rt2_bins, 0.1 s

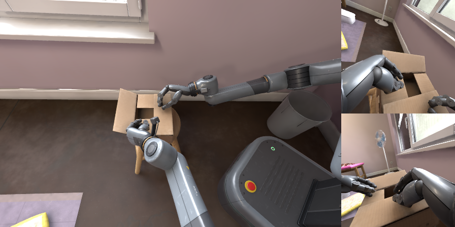R 631 164 409, 3 82 -58, 94 17 28, 3, tips 17 37 124, 24 56 124, 6 57 125, -14 58 121. L 625 285 409, 47 -70 -53, -70 -67 26, 4, tips 17 -37 124, 24 -57 125, 6 -57 124, -13 -57 121. Camera 338 469 970, 35 -44 -83, -73 -68 5

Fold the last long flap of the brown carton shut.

0 128 128 127 128 128 128 246 128 128 128 128 128 128 128 128 128 128 128 128 126 130 132 128 128 128 245 128 128 128 128 128 128 128 128 128 128 128 128
